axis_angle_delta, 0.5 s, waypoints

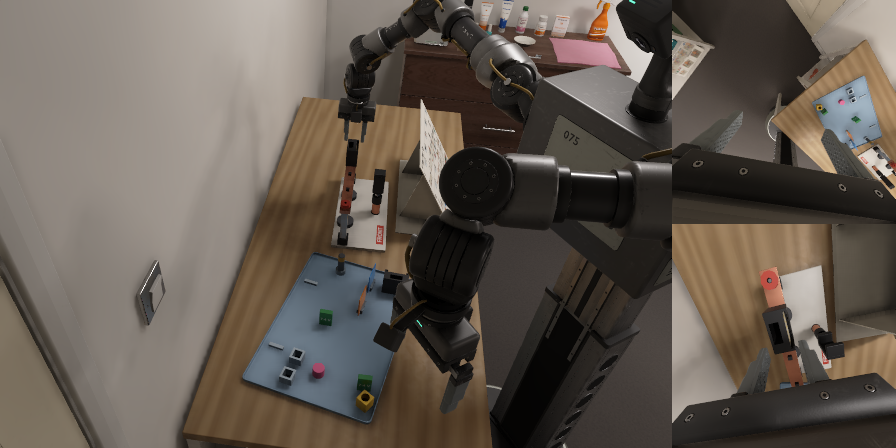R 165 -775 1036, 1 0 -100, -83 55 -1, 40. L 608 176 1339, 0 0 -100, 0 -100 0, 110. Base. Camera 929 482 1952, -37 -65 -66, -89 46 5

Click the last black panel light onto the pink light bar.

right position: 2.7 13.9 -2.8; rotation: 0.11 0.07 -0.99 1.9; gripper: 6.8
left position: 0.0 0.1 0.0; rotation: -0.72 -0.54 -0.43 0.1
base: 0.0 0.0 0.0
